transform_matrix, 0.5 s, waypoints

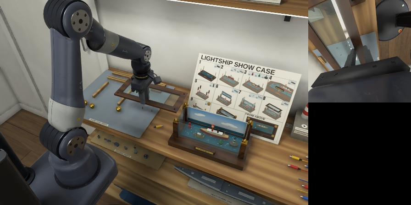R 438 -63 167, 0 0 -100, -100 -3 0, 25. Base. Camera -258 -539 877, 64 40 -66, 48 -88 -6
matrix: 0.029 -1.000 -0.004 0.438 -1.000 -0.029 0.003 -0.063 -0.003 0.004 -1.000 0.167; gripper: 0.025
base: 0.000 0.000 0.000

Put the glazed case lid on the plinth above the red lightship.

matrix: 0.029 -1.000 -0.005 0.411 -1.000 -0.029 -0.005 -0.258 0.005 0.005 -1.000 0.182; gripper: 0.000
